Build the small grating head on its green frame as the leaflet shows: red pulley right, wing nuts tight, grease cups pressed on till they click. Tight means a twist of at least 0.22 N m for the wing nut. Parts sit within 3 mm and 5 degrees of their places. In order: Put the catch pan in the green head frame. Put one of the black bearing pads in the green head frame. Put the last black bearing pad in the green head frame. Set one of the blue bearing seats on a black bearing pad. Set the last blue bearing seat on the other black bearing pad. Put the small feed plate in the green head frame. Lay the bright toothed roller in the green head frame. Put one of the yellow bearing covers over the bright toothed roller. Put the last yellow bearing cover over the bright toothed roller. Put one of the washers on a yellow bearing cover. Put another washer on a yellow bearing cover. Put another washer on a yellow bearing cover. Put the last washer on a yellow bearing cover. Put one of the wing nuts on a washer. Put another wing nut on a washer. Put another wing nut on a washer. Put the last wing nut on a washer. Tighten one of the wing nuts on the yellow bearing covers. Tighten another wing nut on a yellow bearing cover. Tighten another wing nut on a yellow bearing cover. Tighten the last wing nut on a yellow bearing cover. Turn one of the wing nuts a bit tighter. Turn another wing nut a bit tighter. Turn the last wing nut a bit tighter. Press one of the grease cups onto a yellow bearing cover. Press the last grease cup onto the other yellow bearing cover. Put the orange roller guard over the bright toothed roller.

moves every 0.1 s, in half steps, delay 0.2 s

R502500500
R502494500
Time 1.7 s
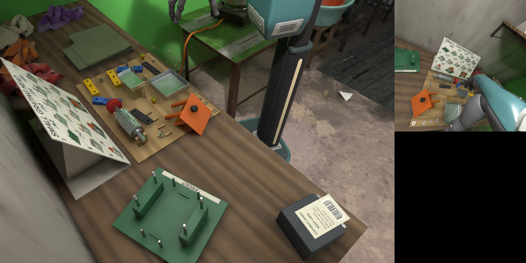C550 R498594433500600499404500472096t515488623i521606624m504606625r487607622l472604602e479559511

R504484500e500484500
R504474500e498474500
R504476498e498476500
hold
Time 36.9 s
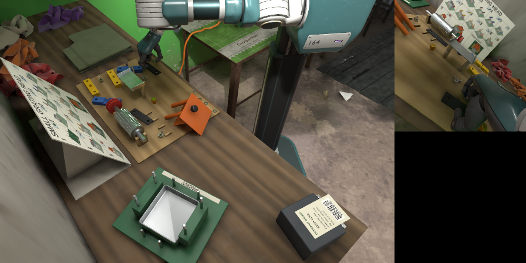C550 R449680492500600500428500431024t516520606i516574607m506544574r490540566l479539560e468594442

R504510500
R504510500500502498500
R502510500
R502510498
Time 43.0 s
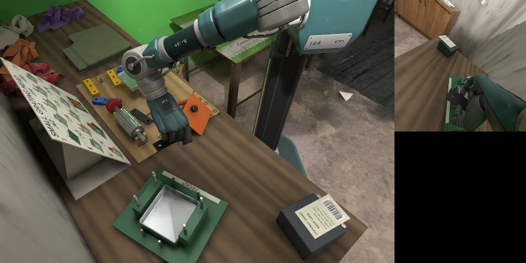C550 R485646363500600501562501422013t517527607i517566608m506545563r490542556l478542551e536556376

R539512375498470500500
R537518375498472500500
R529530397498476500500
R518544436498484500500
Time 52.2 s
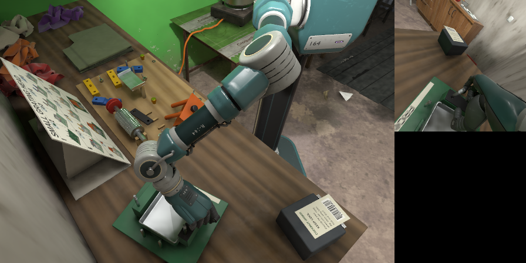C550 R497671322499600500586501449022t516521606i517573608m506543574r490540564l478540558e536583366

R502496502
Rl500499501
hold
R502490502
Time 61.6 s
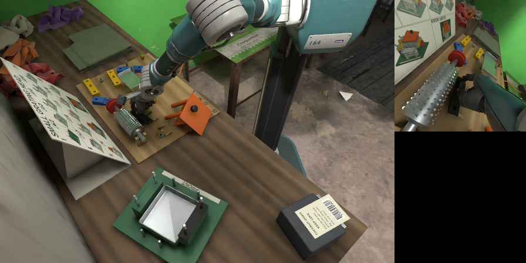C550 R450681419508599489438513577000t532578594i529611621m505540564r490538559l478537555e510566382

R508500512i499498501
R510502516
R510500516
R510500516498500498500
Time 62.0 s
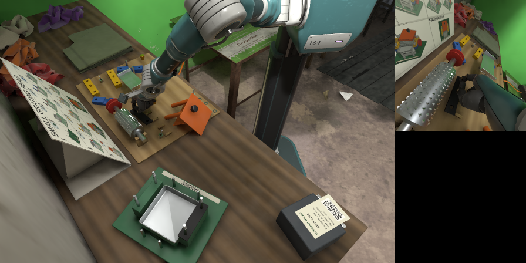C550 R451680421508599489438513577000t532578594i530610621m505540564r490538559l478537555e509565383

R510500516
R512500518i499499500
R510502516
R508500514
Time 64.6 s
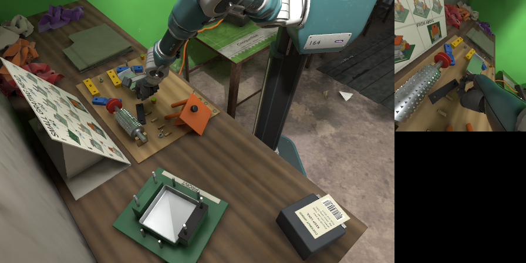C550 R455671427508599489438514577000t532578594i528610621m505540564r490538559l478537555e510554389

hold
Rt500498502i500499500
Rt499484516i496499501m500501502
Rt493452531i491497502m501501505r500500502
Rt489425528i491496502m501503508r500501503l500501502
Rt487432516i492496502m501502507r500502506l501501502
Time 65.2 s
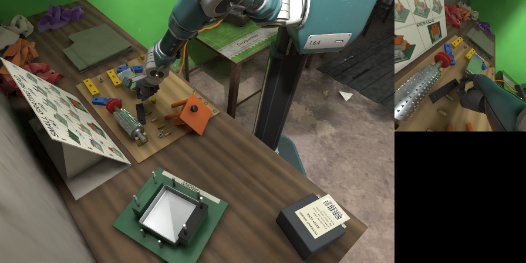C550 R455671426508599489438514577000t532575598i528610622m505540564r490538559l478537555e510554389

Rt488451500i495498501m500502505r500502505l501501502
Rt492475495m500501503
Ri498499500l500500501
Rr500501501l500500501
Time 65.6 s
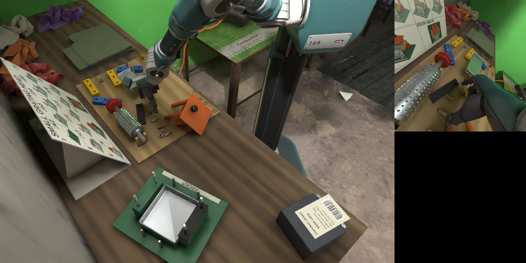C550 R455671426508599489438514577060t519499626i517606624m506543572r490539564l479538557e510554389

R502490502500510500500t499508501i499496501l500501502
R502474502502526502500t500515502i500492501
R498464502504544502500t500517498i500488500
R496462504504556502500t500514492
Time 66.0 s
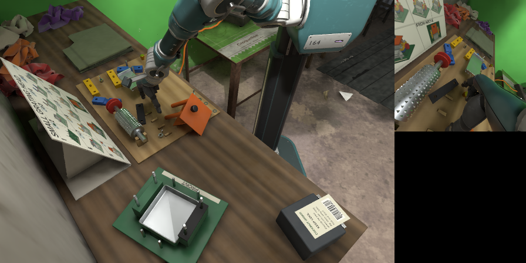C550 R455671427508599488440514579069t515489623i515602625m506543574r490540565l478538558e511554388

R488468506504562502500t500512485
R480476511504564502500t501510485i500495491e495568472
R474486513504566500500t501510489i500490483e476568485
R474496513504566500500t501505495i501489483
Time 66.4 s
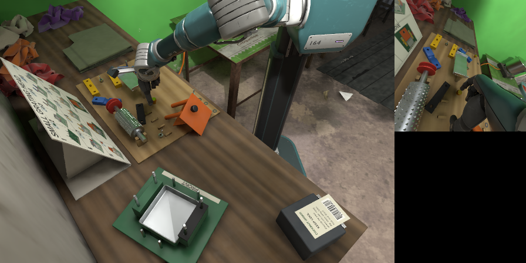C550 R453663427502599489474511596042t515510617i515589625m506543574r490540566l478539559e520564378

R476504513504564500500i501491490
R478510511502564498500t500503499i500501502
R482516508502564498500t500506499i500499502m500500498r500500498l501500498
R486524508504564498500t499500500i501498498m500501500r500500501l501500500
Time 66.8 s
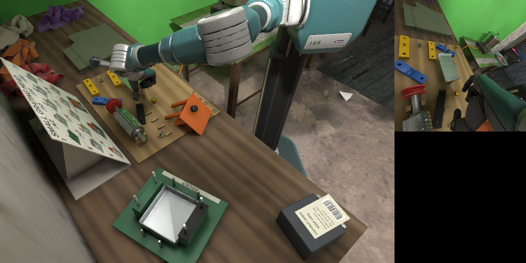C550 R447662429498600493522507597027t516519606i516577608m506543574r490540566l478539559e513576376

R490528506504564498500t500501500i501493495m500500499r500500499l500500499
R492530504502564498500t500502500i501493496m500500497r500500497l500501498
R496532504500564498500t501499500i499500500m500500501r500500501l500500501
R498536504500564496500i499502501
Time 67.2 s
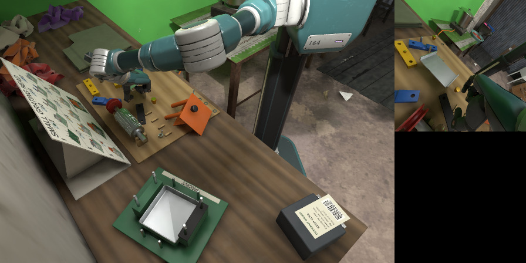C550 R444667431497600497565504576023t516521606i517574607m506544573r490540566l479539559e501585383

R500538504500558496500r500500502l500500502
R500540502500546498500l500500501
R502530502500530498500i500501500
R502514502
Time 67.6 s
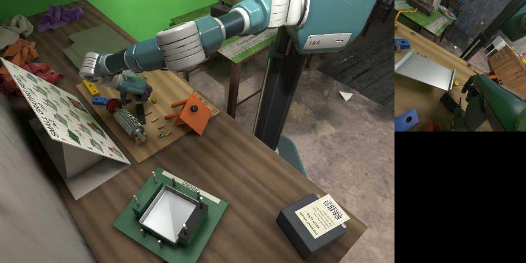C550 R443675431499600500592501538023t517520606i516573607m506544574r490540566l479539559e489591392

hold
hold
hold
R502500502
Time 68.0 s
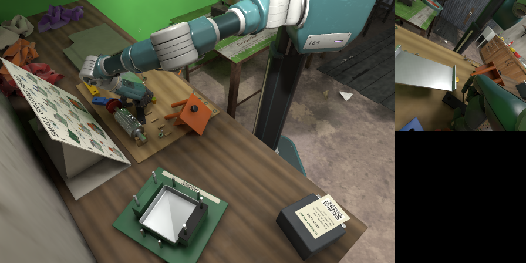C550 R442679431500600500597500526024t517520606i516574607m506544574r490540566l479539560e486593396

R502506500
R504510500
R504510502500502502500
R504510502
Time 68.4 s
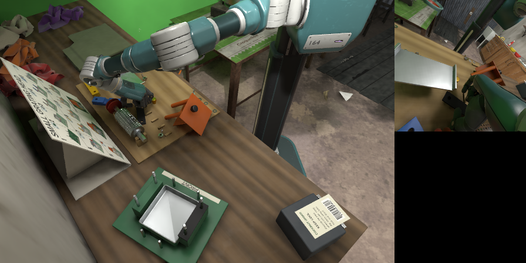C550 R443680431500600500597500526024t517520606i516574607m506544574r490540566l479539560e486594396

R504510500
R502510500
R502510502
R502510502498502500500
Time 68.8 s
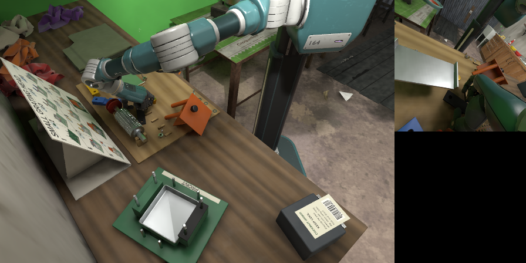C550 R443683430499600500597501525024t517520606i516574607m506544574r490540566l479539560e486595396

R504510500
R502510502500500500500
R502508502
R502506502
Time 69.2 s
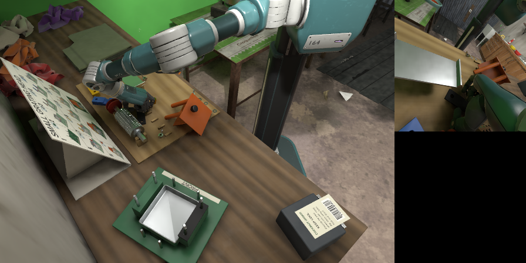C550 R443685430499600499597501524024t517520606i516574607m506544574r490540566l479539560e485596397

R504504502
R502504502
R502502502
R502502502
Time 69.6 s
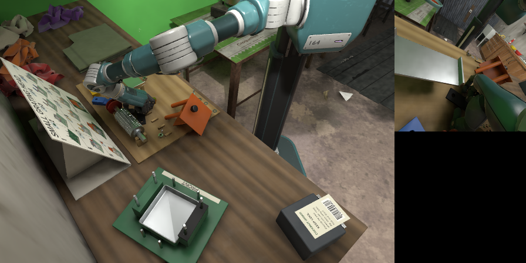C550 R443687430499600500597501524024t517520606i516574607m506544574r490540566l479539560e485597397

hold
R502502502i500500501
hold
R502498502
hold
Ri500500501
R502500502
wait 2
Ri500498501
Rt500504500i500495500
hold
Ri501495500
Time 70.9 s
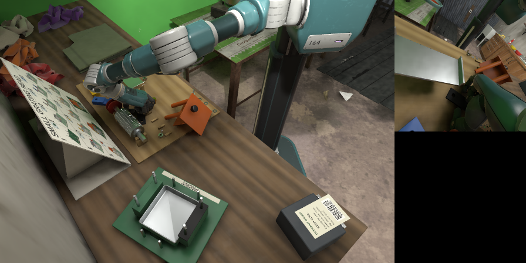C550 R443687430499600500597501524024t517520606i517574608m506544574r490540566l479539560e485597398

Rt500503500i500495500
hold
Rt500502500i500495500
Rt500503500i500495500
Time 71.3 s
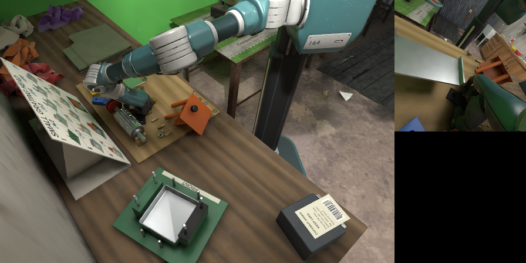C550 R443687430499600500597501524017t517524606i517568607m506544574r490540566l479539560e485597398

Rt500499500i500499500
Rt500501499i500499499m500500499l500500499
Rt500502499i500498499m500500497r500500497l501500497
R502500502t501504499i501496499
Rm500500497r500500497
Ri501495498m500500497r500500497l500500498
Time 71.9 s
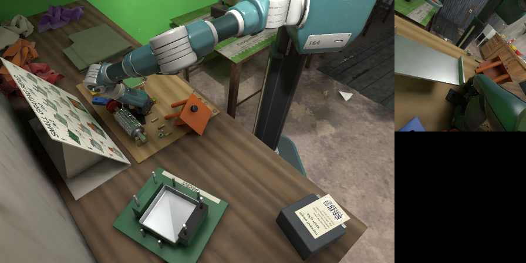C550 R443687430499600500597501524014t517526606i518565607m506544573r490540565l479539559e485597398

Rt500504499i501494498m500500497l500500498
Rt500504498m500500497r500500497l500500498
R502494502t500505498i501493497m500500497r500500497l501501498
R502484502
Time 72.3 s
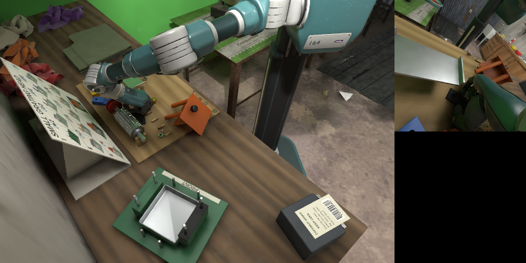C550 R443687430499600500597501525013t517527606i518565608m506544569r490540561l479539556e485597398

R504472502500498500500m500500497r500501497l500501498
R504462502500494500500
R508434498500480500500
R516404492500464500500m500501498r499501499l500501498
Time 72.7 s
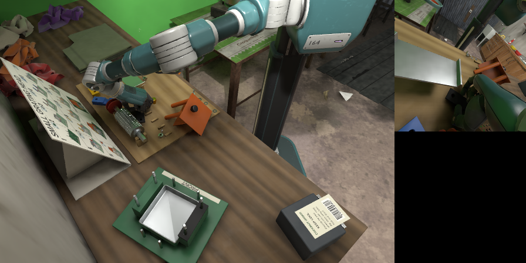C550 R443684430499600500597501525013t518527607i518566608m506544566r490540559l479540553e486595397

R529390477500450500500
R543390463500442500500
R551406447500438498500r500501499
R554426433502438498500
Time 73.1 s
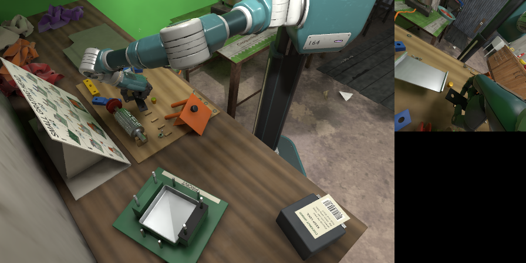C550 R446666428499600499588501547013t518527607i518566608m506545563r490542557l478541551e496585387

R552446423502438500500
R550460417500438500500
R544472413500438500500
R538478409502438500500
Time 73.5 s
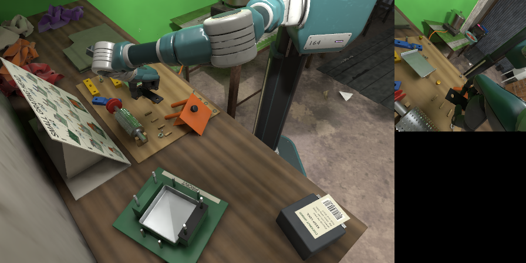C550 R457649414499600499557501582014t518527607i518565608m506545563r490542556l478541551e520574373

R532484405502436498500
R528488405500436498500
R522492403498438500500
R515494400498438500500
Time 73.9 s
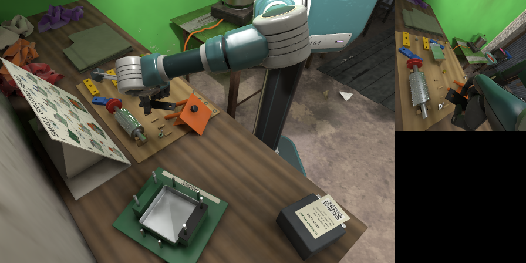C550 R465644394500600500514500599014t518527607i518565608m506545563r490542556l478541551e542571368

R509498396500438500500
R503500394500438500500
R495504388498438500500
R487510384498438500500
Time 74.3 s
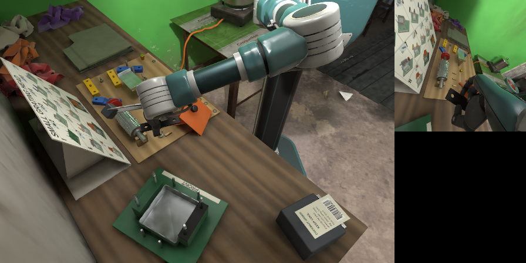C550 R468643372501600500467501595014t518527607i518565608m506545563r490542556l478541551e555571368

R475522385498440500500
R465534391498444500500
R468546423498458502500
R479556461498472502500
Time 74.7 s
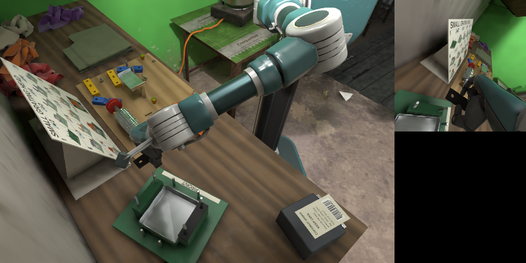C550 R466646346501600500429501570014t518527607i518565608m506545563r490542556l478541551e555574367

R492540488498486500500
hold
hold
R502498502498500502500
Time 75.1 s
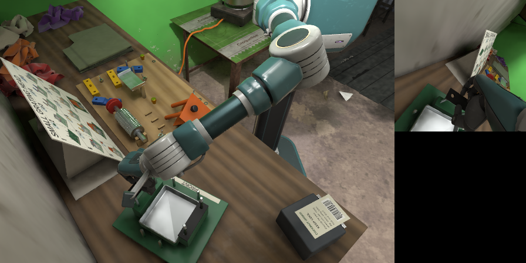C550 R461656335501600500415501552014t518527607i518565608m506545563r490542556l478541551e550581365

R500498502
hold
hold
hold
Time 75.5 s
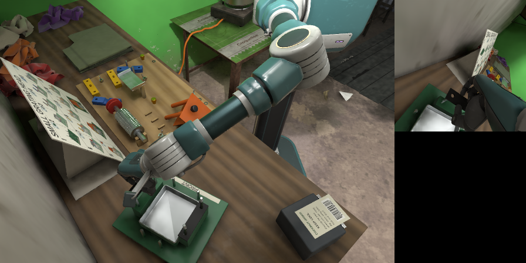C550 R460656334500600499414501552014t518527607i518565608m506545563r490542556l478541551e550581365

R502500504
R504504502498500500500
R504508502
R504508502498498502500
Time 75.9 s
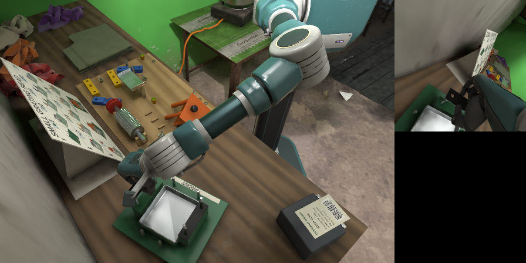C550 R460656335500600499414501552014t518527607i518565608m506545563r490542556l478541551e550581365

R502508504
R502506504
R502504502
R502504502
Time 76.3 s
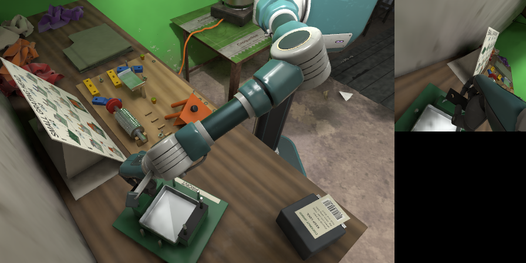C550 R461658335500600498414501551014t518527607i518565608m506545563r490542556l478541551e551581365

R502504502
R502506502
R502508502
R502508502
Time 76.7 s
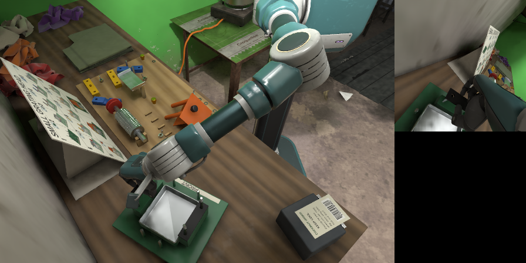C550 R461660335500600498414501551014t518527607i518565608m506545563r490542556l478541551e550582365

R502508502
R502510502
R502510504
R502510504
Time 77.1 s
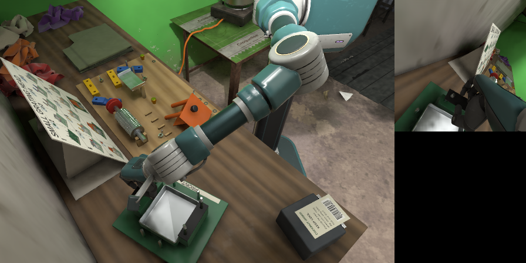C550 R461662334500600498414501551014t518527607i518565608m506545563r490542556l478541551e550584365

R502510504
R502498502
hold
hold
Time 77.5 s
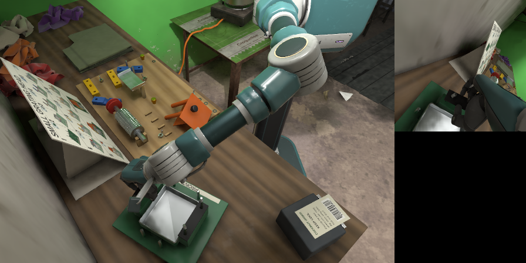C550 R460663334500600498414501551014t518527607i518565607m506545563r490542556l478541551e550585364

hold
R502496504
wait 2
R502494502
R502492502
R502490502
hold
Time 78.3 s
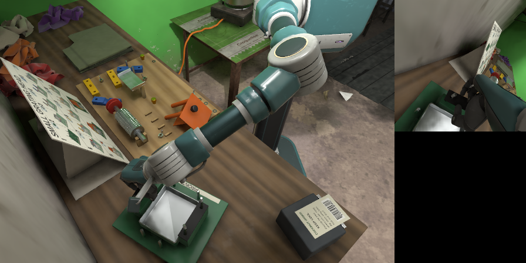C550 R460663334500600498414501551014t518527607i518565608m506545563r490542556l478541551e550585364

hold
Rt499505497r500501500
hold
R502498502
R502502504
R502506504
R502510504
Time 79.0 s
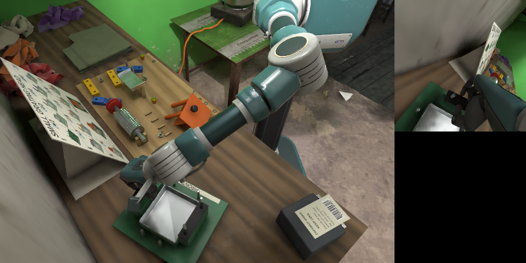C550 R460663334500600498414501551013t517527607i518565608m506545563r490543556l478541551e550584364

R502514504
R502498502
hold
hold
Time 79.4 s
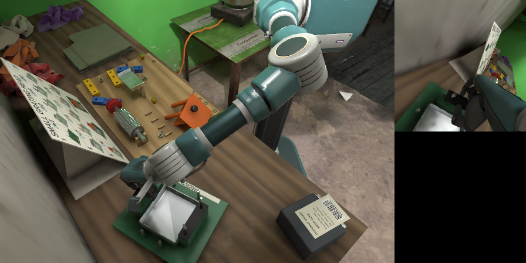C550 R460663334499600498414501551014t517527607i518566607m506545563r490543556l478541551e550585364

hold
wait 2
R502494504
R504490504
hold
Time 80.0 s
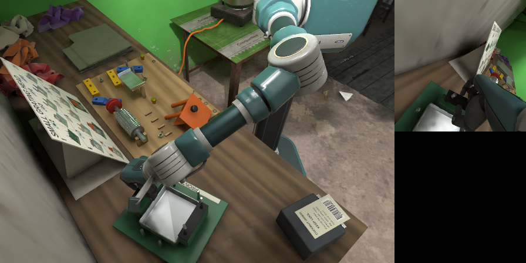C550 R460663334500600498414501551013t517527607i518565608m506545563r490543556l478541551e550585364

hold
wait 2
R502500504
R502504504
R502508504
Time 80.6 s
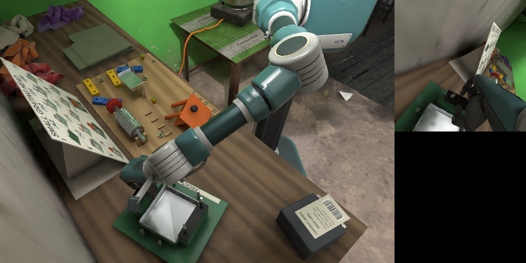C550 R461662334500600498414501551013t517527607i518565608m506545563r490543556l478541551e550584364

R502512504
R502516504500500498500
R500498502500500500500
R502494502500500500500
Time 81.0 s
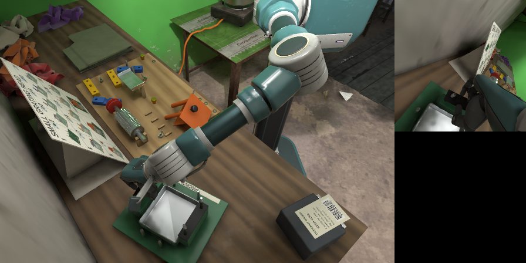C550 R461663334499600498414501551013t517527606i518566607m506545563r490543556l478541551e550585364

hold
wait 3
R502492504
R502490504
hold
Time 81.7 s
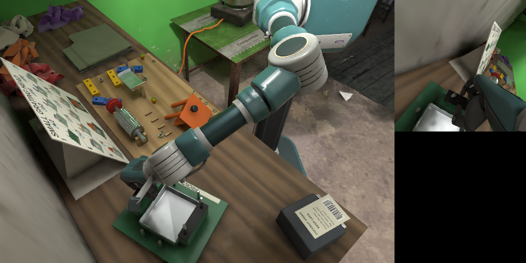C550 R461663334500600498414501551013t517527607i518566608m506545563r490543556l478541551e550584364

hold
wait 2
R502498502
R502502502
R502506502
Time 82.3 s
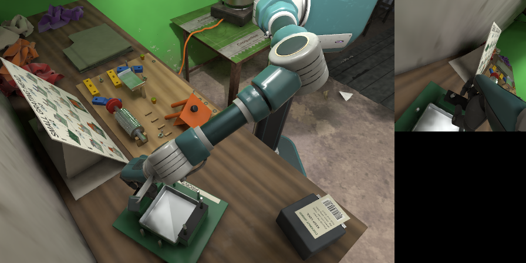C550 R461663335500600498414501551013t517527607i518565608m506545563r490543556l478541551e550584364

R502512502
R500516502
R500520502500502498500i501493498
R500500502500500500500
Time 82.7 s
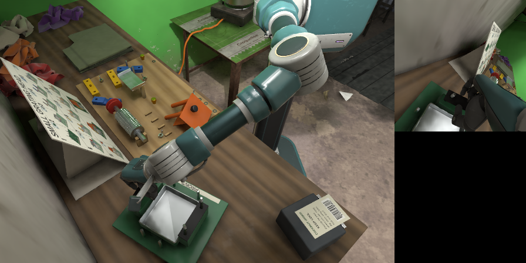C550 R461663334499600498414501551013t517527606i518566607m506545563r490543556l478541551e550585364

hold
R502498504500500500500
hold
hold
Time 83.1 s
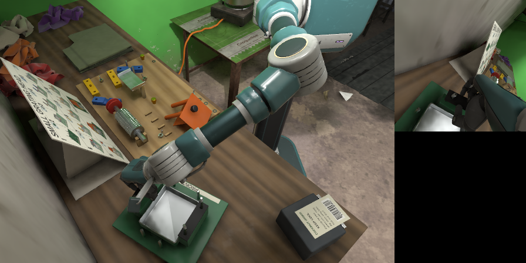C550 R460663334499600498414501551014t516527607i518566608m506545563r490543556l478541551e550585364

hold
R502496504
R502494504
R502494502
R502494502
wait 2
R502498502
R502502504
R502506504500500498500
R502512504
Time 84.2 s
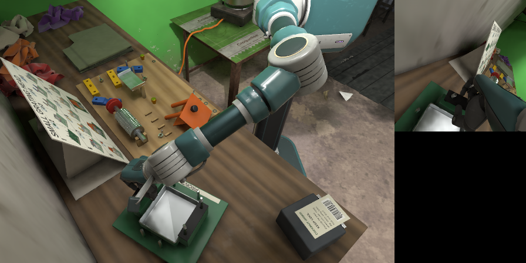C550 R460663334500600498414501551013t517527607i518565608m506545563r490543556l478541551e550585364

R502516504
R502520504
R502498502
hold
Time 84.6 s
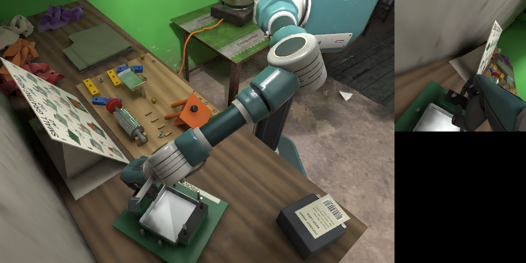C550 R461664334500600498414501551014t517527606i518566608m506545563r490543556l478541551e549585364

hold
hold
hold
hold
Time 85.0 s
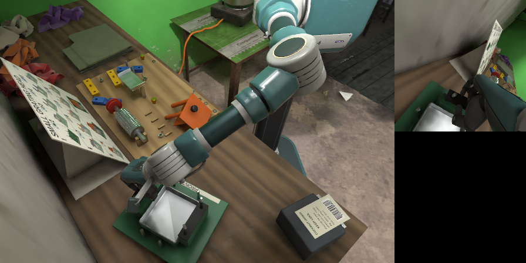C550 R461664334501600498414502551013t517527606i518566608m506545563r490543556l478541551e549585364

R502494504
R502492504
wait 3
R502496502
R502500502500500502500
R504506502
R502510502500500502500
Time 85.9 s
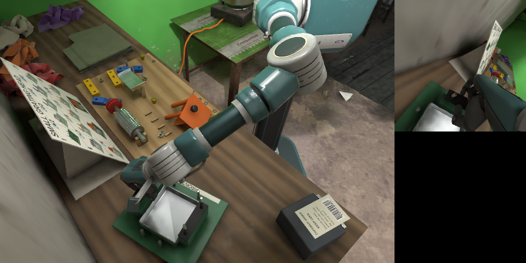C550 R461664334501600498414502551013t517527607i518566609m506545563r490543556l478541551e550584364

R502514502
R502518504
R502520504
R502522502
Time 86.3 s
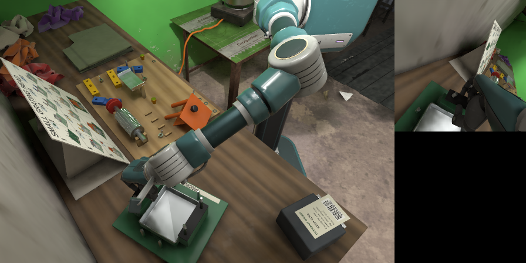C550 R461664334499600498414500551013t517528606i518566608m506545563r490543556l478541551e550586364

R502498502
hold
hold
hold
